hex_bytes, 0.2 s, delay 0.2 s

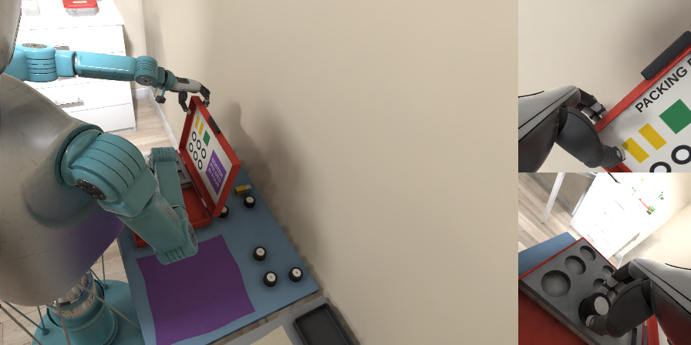R -235 918 789, 0 100 0, -47 0 88, 35, tips 15 21 124, 21 71 125, 4 71 125. L -107 721 970, 27 95 15, -84 30 -45, 50, tips 15 -14 124, 21 -79 125, 4 -79 125. Base. Camera 986, 12 72 68, 99 -16 0

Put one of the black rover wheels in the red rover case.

7FF80082B800800800C998008008008008008008008008008008008008008008007B3800800800800800800800800800800800800
